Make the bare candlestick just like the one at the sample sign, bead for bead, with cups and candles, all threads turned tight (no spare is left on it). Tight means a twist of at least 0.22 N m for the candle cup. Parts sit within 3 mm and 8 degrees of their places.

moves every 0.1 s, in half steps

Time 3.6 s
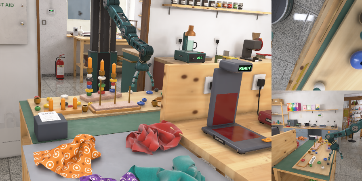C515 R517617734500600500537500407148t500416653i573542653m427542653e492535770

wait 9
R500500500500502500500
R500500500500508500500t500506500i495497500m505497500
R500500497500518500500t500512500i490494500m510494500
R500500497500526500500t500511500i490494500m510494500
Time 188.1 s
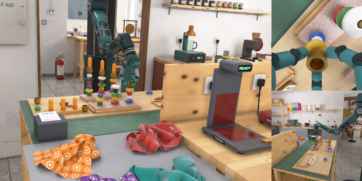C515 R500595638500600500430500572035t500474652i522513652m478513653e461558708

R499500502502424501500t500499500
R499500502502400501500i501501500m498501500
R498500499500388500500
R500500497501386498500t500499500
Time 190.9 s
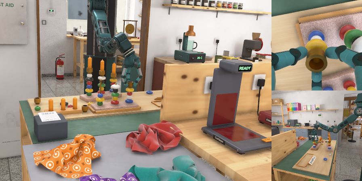C515 R499595638499600500403499525035t500474652i522513652m478513653e459553702

R501500498501388498500
R501498498501390498500t500499500
R498498499501402498500t500504501i497498501m505497500
R500498500500422500500
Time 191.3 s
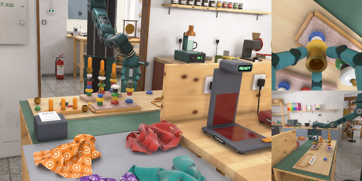C515 R499595638500600500417500444033t500475653i522513653m479512653e462537691

R500500500500448500500t500505500i496498500m505497500
R500500500500476500500t500500499i495497499m501499499
R500500500500506500500t500505498i495497498m506496497
R500500500500534500500t500509497i491495496m511494495
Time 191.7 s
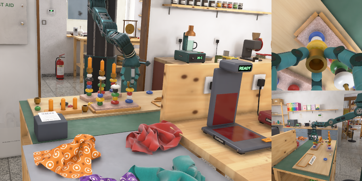C515 R500595638500600500426500433031t500476653i520511653m479512653e464528687

R499500502500562500500t500510496i490495495m512493494
R499500502500586500500i490494495m513492494
R499500502500602500500t500511495i488493494m515491493
R499500502500610500500t500510496i489494495m513492494
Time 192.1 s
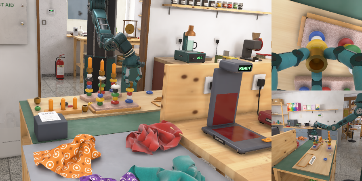C515 R499595638500600500400500493028t500478652i519511652m481511652e460546696

R500500500500614500500t500509497i490495496m511494495
R500500500500616500500t500510497i489494495m512493495
R500500500498606499500t500506498i493496497m507496497
R500500500498586499500t500502499i499499499m502499499
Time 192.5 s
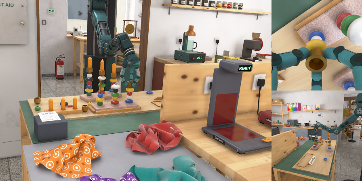C515 R499595638501600500424500565029t500477653i519511652m480511653e460556706

R502500501500558500500t500500499i501500500m500500499
R500500500499530502500t500499499i501501500m499500499
R500500500t500498500i502501500m499501500
Rt500497500i502501500m498501500
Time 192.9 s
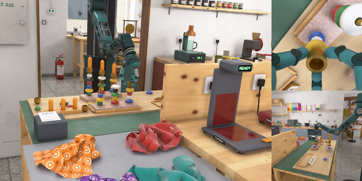C515 R499595638500600500438500578033t500475652i521512652m478512653e461558708

Ri502501500m498501500
R500500500500492500500
R500502500500476500500i501501500
R500502500502454501500
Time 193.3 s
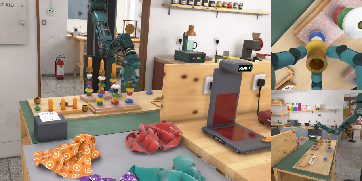C515 R500595638500600499432500573037t500473652i523513652m477513652e461558708

R499500502502432501500
R500498500501416498500
R498498499501410498500
R500500500501408498500
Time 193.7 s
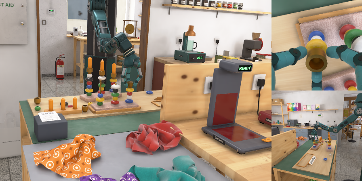C515 R499595638499600500402499518037t500473652i523514652m477513652e459553702

R501500498500408500500
R501500498500416500500t500504500i496498500m504498500
R498498499501432498500t500505500
R500498500501454498500t500505500i496497500m504497500
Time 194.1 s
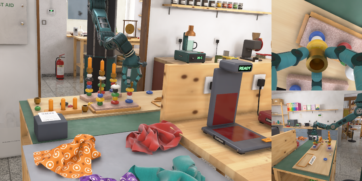C515 R500595638500600500407500463031t500476653i521512653m479512653e460542694

R500498500500478500500t500502500i495497500m505497500
R500500500500500500500t500503499i496498498m505497498
R500500500500524500500t500513494i484491491m517490491
R500500500500546500500t500522488i473484482m527484482
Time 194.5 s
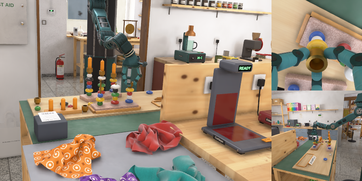C515 R500595638500600500405500469028t500478652i519511652m481511652e460542693

R500500500500570500500t500525486i469482479m531482478
R500498500500586500500i470483480
R499498502498592499500
R499498502498594499500
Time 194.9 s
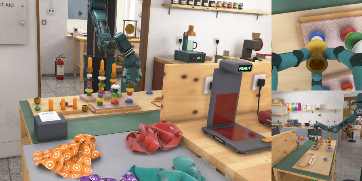C515 R500595638500600500404500527027t500479652i519511652m481511652e459552701

R499498502500594500500
R500498500500588500500
R500498500500572500500
R500498500499550502500
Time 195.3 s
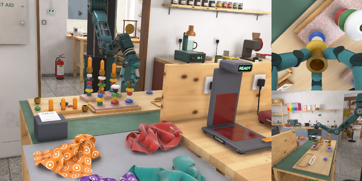C515 R500595638501600500429500570027t500479651i519511652m480511652e460557707

R500498503499526502500
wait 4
R499498502
hold
hold
